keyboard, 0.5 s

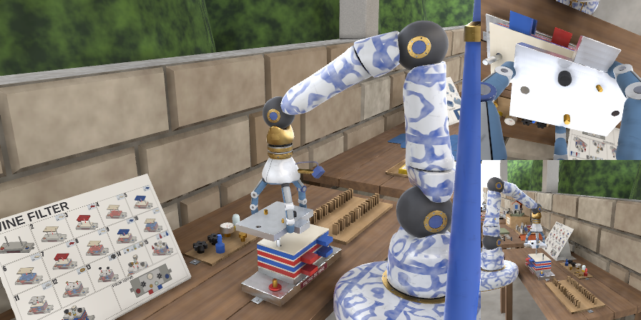R 79 441 1035, 1 100 1, -78 1 -63, 124, tips 0 -70 148, 62 35 147, -60 34 147. Base. Camera 630, -1 28 96, 100 5 0

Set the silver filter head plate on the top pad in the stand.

> x15 middle 1 2 0 B -2 -68 0.0
